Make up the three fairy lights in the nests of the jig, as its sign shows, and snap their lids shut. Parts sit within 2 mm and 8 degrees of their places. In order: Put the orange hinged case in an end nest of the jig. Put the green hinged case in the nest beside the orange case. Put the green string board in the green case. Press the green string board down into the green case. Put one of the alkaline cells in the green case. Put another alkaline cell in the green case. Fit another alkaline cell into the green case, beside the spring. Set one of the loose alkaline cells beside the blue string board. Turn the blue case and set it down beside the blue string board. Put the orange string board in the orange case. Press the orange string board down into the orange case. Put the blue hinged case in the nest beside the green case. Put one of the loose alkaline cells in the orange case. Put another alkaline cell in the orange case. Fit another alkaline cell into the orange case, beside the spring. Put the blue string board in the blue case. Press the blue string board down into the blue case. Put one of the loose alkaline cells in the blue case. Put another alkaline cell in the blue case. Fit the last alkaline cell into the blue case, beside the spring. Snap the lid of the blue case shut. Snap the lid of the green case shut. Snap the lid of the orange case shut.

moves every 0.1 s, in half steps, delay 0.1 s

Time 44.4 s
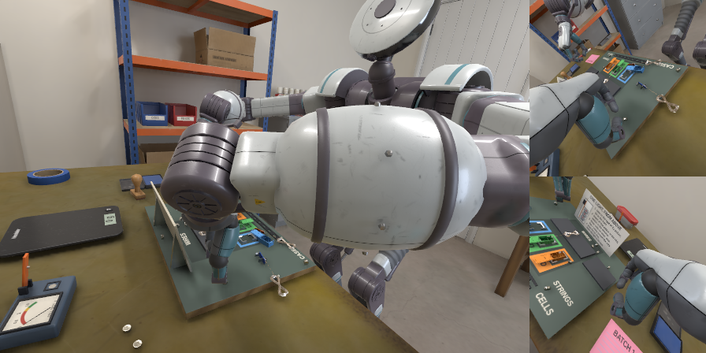C518 R451569439500600499447500415003t524541633i527575636m509554593e477521577 L489575344500600499518499402003t524459634i527425636m508446593e599510311

L511530502500510500500
L506522501500506500500
L503514502
L502506501
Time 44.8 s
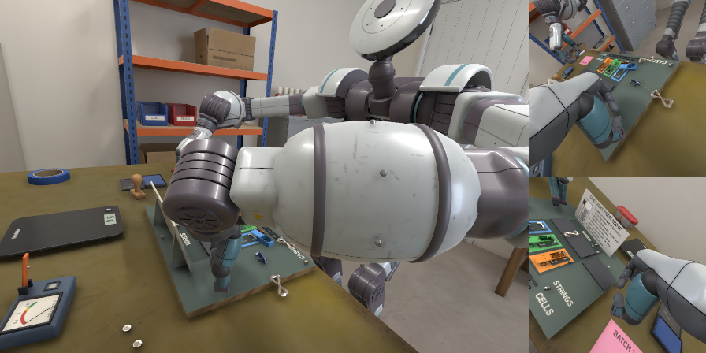C518 R451569439500600499447500415003t524541633i527575636m509554593e477521577 L491581345500600499512500401003t524459634i527425636m508446593e599513311

hold
Lt500498500i500502500
Lt500495500i500505500
hold
Lt500495500i501505500
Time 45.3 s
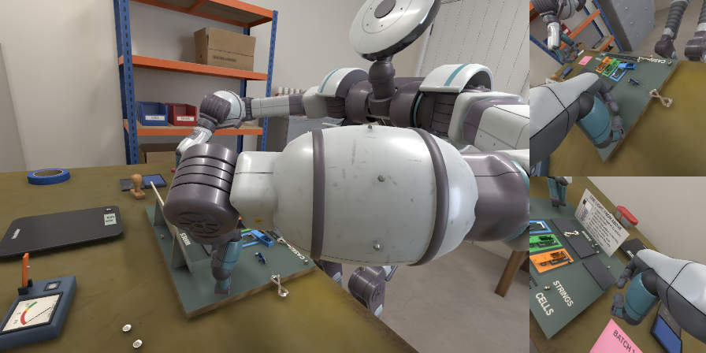C518 R451569439500600499447500415003t524541633i527575636m509554593e477521577 L491581345500600499512499401000t524456634i527428636m508446593e598513311

Lt500496500i501505500
Lt500496500i501505500
Lt500496500
Lt501499499i500502499
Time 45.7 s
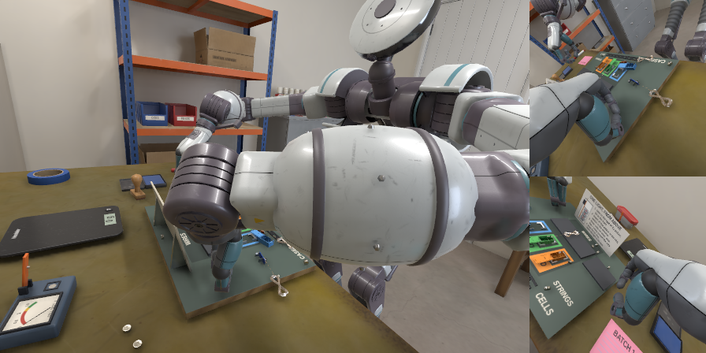C518 R451569439500600499447500415003t524541633i527575636m509554593e477521577 L491581345500600499512499401000t524452634i528432636m508446593e598513311

Lt501497497i501504497m500500497
Lt501494495i501507495m500501496
hold
L500498500t501492496i501507496m500500496
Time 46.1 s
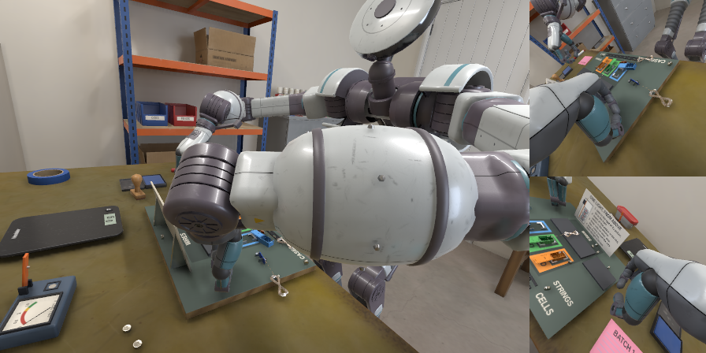C518 R451569439500600499447500415003t524541633i527575636m509554593e477521577 L491581345500600499512499401000t524453633i528433636m508447590e598513311

L501486503500502500500m500500496e494486499
L500474512500506500500m500500496
L499474532500518500500m500500496
L499482558500532500500
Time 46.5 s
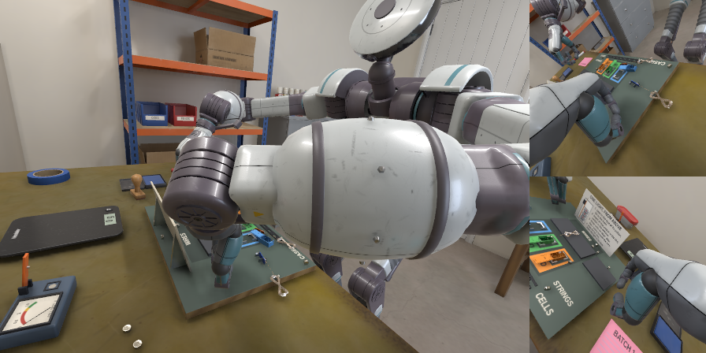C518 R451569439500600499447500415003t524541633i527575636m509554593e477521577 L491578346500600499509499400000t524453633i528433636m508447585e597511311

L499490586500548500500m500500496e442500521
L498492607500558500500e427496528
L498492618501564498500m500499497e414498537
L501494620499564497500e411498542
